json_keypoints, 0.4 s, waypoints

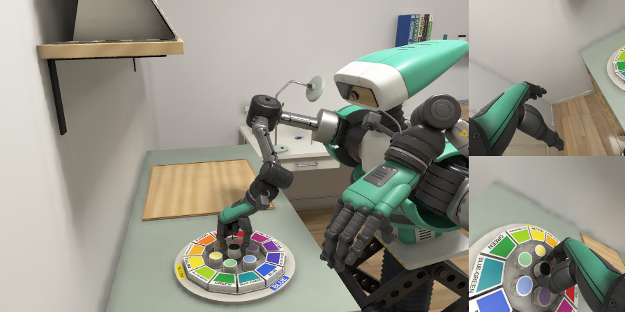R 488 38 54, 0 0 -100, 94 -34 0, 17, tips 15 24 124, 15 67 125, 7 45 62, -10 43 56, -22 41 51. L 336 386 255, 0 0 -100, -96 -29 0, 96, tips 15 12 123, 21 -106 124, 4 -106 125, -13 -107 122, -28 -104 102. Base. Camera 586 853 570, -12 -94 -32, -99 14 -2
{"right": {"points": [488.2, 37.4, 174.0, 470.9, 44.1, 54.0, 505.3, 31.8, 53.9], "thumb": [15.3, 24.3, 124.4], "index": [14.7, 66.9, 125.4], "middle": [6.6, 45.0, 62.4], "ring": [-10.1, 43.4, 55.6], "little": [-21.8, 41.5, 50.8]}, "left": {"points": [335.8, 386.5, 375.4, 280.5, 369.5, 255.4, 391.5, 403.1, 255.5], "thumb": [15.1, 12.0, 123.1], "index": [21.1, -105.7, 124.2], "middle": [4.0, -106.2, 125.3], "ring": [-12.5, -106.9, 121.5], "little": [-28.1, -104.4, 102.2]}, "base": [0.0, 0.0, 0.000]}

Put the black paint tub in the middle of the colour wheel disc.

{"right": {"points": [488.2, 36.8, 160.6, 477.7, 40.8, 40.6, 498.4, 33.6, 40.5], "thumb": [17.2, 45.9, 118.5], "index": [18.8, 46.8, 119.3], "middle": [6.5, 45.1, 62.4], "ring": [-10.3, 43.7, 55.3], "little": [-21.0, 40.6, 51.7]}, "left": {"points": [335.9, 386.4, 375.3, 280.3, 370.2, 255.3, 391.8, 402.1, 255.3]}}
